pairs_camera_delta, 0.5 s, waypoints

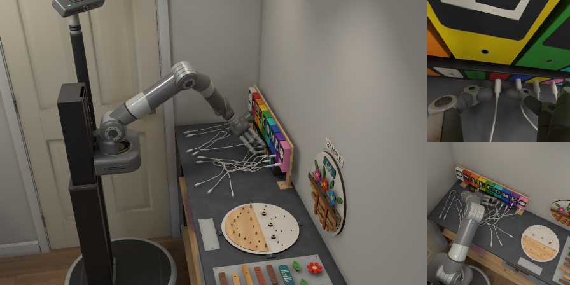R 220 0 2479, 66 66 35, 15 35 -93, 23, tips 0 -24 157, 30 125 157, 0 23 160, -30 124 158. Base. Camera 2144, -1 -86 -50

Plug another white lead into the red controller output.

position x=+2 y=+5 z=+3 rotation rx=-4.3 ry=+5.4 rz=-12.1 grip=-2 thumb thumb_x=+0 thumb_y=+0 thumb_z=+0 index index_x=+0 index_y=+0 index_z=+0 middle middle_x=+0 middle_y=-1 middle_z=+0 ring ring_x=+0 ring_y=+0 ring_z=-1 | base forward=+0 left=+0 turn_left=+0.0
